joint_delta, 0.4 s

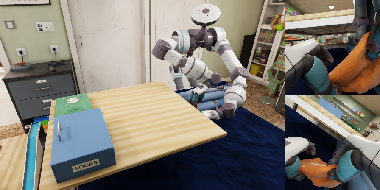R joints -45 139 56 115 56 -114 152, 689 -319 735, 9 -36 -93, 21 -90 37, 3, tips 20 39 155, 33 59 154, 6 65 156. L joints 98 1 -82 51 144 -39 -61, 778 -355 650, -31 -63 -71, -39 77 -51, 76, tips 21 -10 153, 30 -106 154, 6 -106 154. Torso joints 267. Base. Camera 1681 -932 1407, -86 20 -46, 24 97 -2

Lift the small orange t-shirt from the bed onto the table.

R500500500500500500500497t505538486i495484492m501488494 L495498514499480496510501t500500500i500500500m500500500 B500500500
